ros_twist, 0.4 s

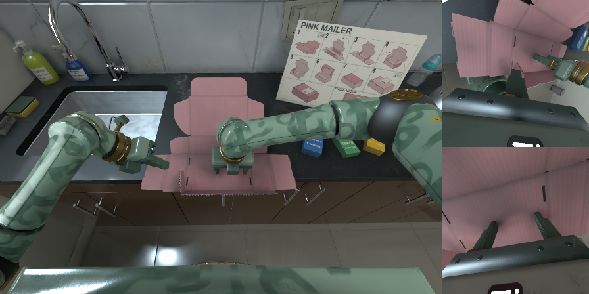R 411 -32 876, 13 0 -99, 0 -100 0, 78. L 383 161 958, 16 -54 -83, -9 -84 53, 0. Base. Head 0 54. Camera 123 1 1406, 58 0 -81, 0 -100 0

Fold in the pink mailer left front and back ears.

right_twist: {linear: {x: 0.000, y: 0.000, z: 0.000}, angular: {x: 0.00, y: 0.00, z: 0.00}}
right_gripper: {position: 0.078}
left_twist: {linear: {x: 0.230, y: 0.096, z: -0.044}, angular: {x: -0.37, y: 0.37, z: -0.03}}
left_gripper: {position: 0.000}
cmd_vel: {linear: {x: 0.000, y: 0.000}, angular: {z: 0.000}}
head: {pan: 0.00, tilt: 0.00}
